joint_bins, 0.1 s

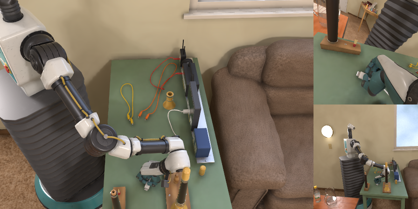R joints -11 59 67 84 -104 -137, 122 -572 769, -20 -5 -98, -46 89 5, 0, tips 18 39 106, 18 58 109, 7 43 74, -10 40 66, -21 39 59. Torso joints 380. Base. Camera -209 -996 1922, 43 48 -76, 76 -65 1

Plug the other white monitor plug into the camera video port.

127 128 129 129 128 129 0 128 128 127 128 128 128 128 128 128 128 128 128 128 128 128 128 128 128 128
